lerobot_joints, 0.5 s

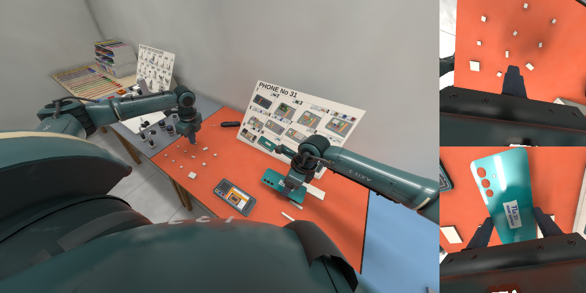R joints 72 22 -93 87 -106 80 -15, 464 -59 51, 1 0 -100, 99 -14 0, 77. L joints 59 64 -68 98 77 -86 -60, 449 361 101, 0 -1 -100, 100 -2 0, 0. Torso joints 391. Base. Head 28 47. Camera 99 38 559, 60 32 -73, 47 -88 0
{"right_j1.pos": 72.5, "right_j2.pos": 21.6, "right_j3.pos": -92.9, "right_j4.pos": 87.1, "right_j5.pos": -106.2, "right_j6.pos": 79.7, "right_j7.pos": -14.6, "right_grip.pos": 70, "left_j1.pos": 59.1, "left_j2.pos": 64.3, "left_j3.pos": -67.7, "left_j4.pos": 97.5, "left_j5.pos": 76.7, "left_j6.pos": -85.7, "left_j7.pos": -59.7, "left_grip.pos": 0, "t1.pos": 391.3, "forward.pos": 0.0, "left.pos": 0.0, "turn_left.pos": 0.0, "pan.pos": 28.3, "tilt.pos": 47.0}

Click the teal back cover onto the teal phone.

{"right_j1.pos": 71.2, "right_j2.pos": 5.4, "right_j3.pos": -93.6, "right_j4.pos": 82.1, "right_j5.pos": -108.2, "right_j6.pos": 81.9, "right_j7.pos": -3.5, "right_grip.pos": 69, "left_j1.pos": 59.1, "left_j2.pos": 64.3, "left_j3.pos": -67.7, "left_j4.pos": 97.5, "left_j5.pos": 76.7, "left_j6.pos": -85.7, "left_j7.pos": -59.8, "left_grip.pos": 0, "t1.pos": 391.3, "forward.pos": 0.1, "left.pos": 0.1, "turn_left.pos": 0.0, "pan.pos": 28.3, "tilt.pos": 47.0}
